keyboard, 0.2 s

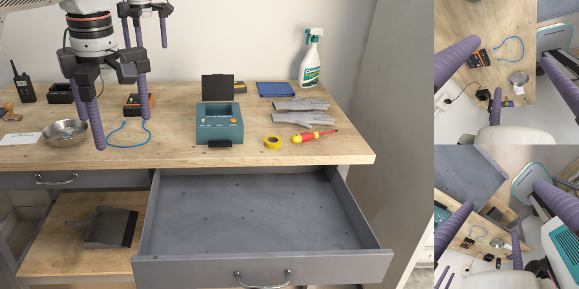R -189 287 507, 0 100 0, 3 0 -100, 116. L -222 304 1005, 0 100 0, 3 0 -100, 116. Camera 1516, 0 55 84, 100 0 0

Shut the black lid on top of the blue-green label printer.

L> x6
